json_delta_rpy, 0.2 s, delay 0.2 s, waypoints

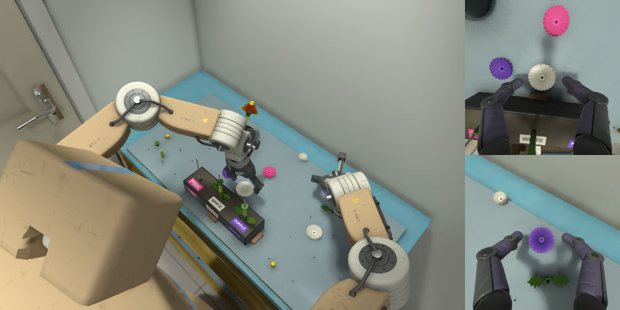R 649 -123 58, 59 25 -77, 39 -92 0, 67, tips 0 -42 146, 0 41 147. L 485 86 52, 17 1 -99, 5 -100 0, 66, tips 0 42 147, 0 -41 147. Base. Camera 26 -281 917, 47 42 -78, 63 -78 -4

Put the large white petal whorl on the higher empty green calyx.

{"right": {"position": {"x": -0.3, "y": 0.6, "z": 0.1}, "rotation": {"roll": 0.0, "pitch": -0.3, "yaw": 0.4}, "grip": 0.54, "thumb": {"thumb_x": 0.0, "thumb_y": -0.5, "thumb_z": -0.1}, "index": {"index_x": 0.0, "index_y": 0.5, "index_z": -0.1}}, "left": {"position": {"x": -0.6, "y": 0.5, "z": -25.6}, "thumb": {"thumb_x": 0.0, "thumb_y": 0.3, "thumb_z": 0.0}, "index": {"index_x": 0.0, "index_y": -0.4, "index_z": 0.0}}, "base": {"forward": 0.6, "left": 0.3, "turn_left": 0.0}}
